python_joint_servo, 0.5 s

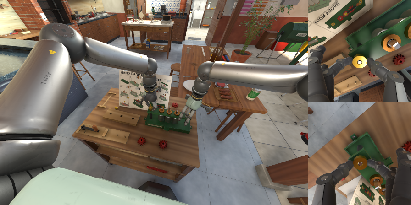R joints 105 21 -115 87 -71 15 7, 579 -116 152, 0 1 -100, -85 52 0, 28, tips 0 -22 144, 23 83 143, 0 23 146, -23 78 145. L joints 114 20 -129 91 -59 21 -146, 580 140 151, 1 -1 -100, -59 -80 0, 28, tips 0 24 145, 23 -79 144, 0 -22 146, -23 -81 144. Torso joints 748. Base. Camera 135 17 676, 68 15 -72, 22 -98 0
right.servo_j([1.841, 0.362, -2.001, 1.526, -1.237, 0.262, 0.131])
right.gripper.move(0.028)
right.move_thumb(0.000, -0.022, 0.144)
right.move_index(0.023, 0.083, 0.143)
right.move_middle(0.000, 0.023, 0.146)
right.move_ring(-0.023, 0.078, 0.145)
left.servo_j([1.988, 0.344, -2.250, 1.591, -1.022, 0.374, -2.557])
left.gripper.move(0.028)
left.move_thumb(0.000, 0.024, 0.145)
left.move_index(0.023, -0.079, 0.144)
left.move_middle(0.000, -0.022, 0.146)
left.move_ring(-0.023, -0.081, 0.144)
torso.move(0.748)
base.move(0.000, 0.000, 0.000)

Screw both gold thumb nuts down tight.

right.servo_j([1.916, 0.335, -2.124, 1.558, -1.125, 0.324, -0.634])
right.gripper.move(0.036)
right.move_thumb(0.000, -0.027, 0.144)
right.move_index(0.023, 0.091, 0.138)
right.move_middle(0.000, 0.026, 0.146)
right.move_ring(-0.023, 0.088, 0.140)
left.servo_j([1.899, 0.392, -2.100, 1.554, -1.164, 0.306, -1.773])
left.gripper.move(0.037)
left.move_thumb(0.000, 0.029, 0.145)
left.move_index(0.023, -0.088, 0.139)
left.move_middle(0.000, -0.025, 0.146)
left.move_ring(-0.023, -0.090, 0.139)
